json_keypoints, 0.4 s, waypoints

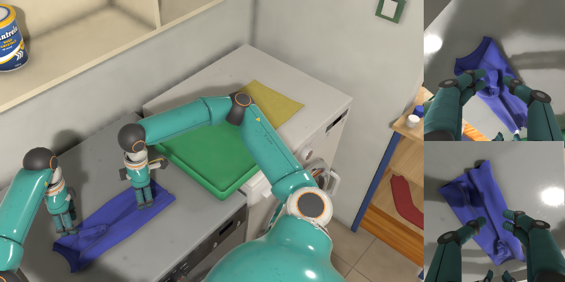R 490 -27 80, 1 5 -100, -93 38 1, 28, tips 0 -23 145, 12 22 147, -12 22 147. L 564 154 77, -8 0 -100, 80 -60 -6, 28, tips 0 23 146, 12 -22 147, -12 -22 147. Base. Camera -121 309 1003, 48 -49 -72, -72 -69 -1
{"right": {"points": [488.8, -32.8, 199.9, 512.5, -35.7, 79.9, 468.1, -17.5, 80.2], "thumb": [0.0, -23.0, 145.4], "index": [11.5, 22.2, 146.9], "middle": [-11.5, 21.8, 146.6]}, "left": {"points": [573.3, 154.2, 196.2, 582.9, 139.4, 75.1, 544.6, 168.1, 78.0], "thumb": [0.0, 23.0, 145.6], "index": [11.5, -22.2, 146.9], "middle": [-11.5, -21.9, 146.6]}, "base": [0.0, 0.0, 0.000]}

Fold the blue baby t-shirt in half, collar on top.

{"right": {"points": [463.8, 49.4, 206.1, 497.2, 39.6, 88.6, 464.0, 75.6, 86.4], "thumb": [0.0, -24.0, 145.4], "index": [11.5, 22.3, 146.8], "middle": [-11.5, 22.8, 146.7]}, "left": {"points": [579.7, 182.7, 202.1, 586.0, 162.2, 81.5, 558.7, 202.8, 83.1], "thumb": [0.0, 24.0, 145.5], "index": [11.5, -22.4, 146.8], "middle": [-11.5, -22.9, 146.6]}, "base": [-0.1, -0.1, 0.000]}
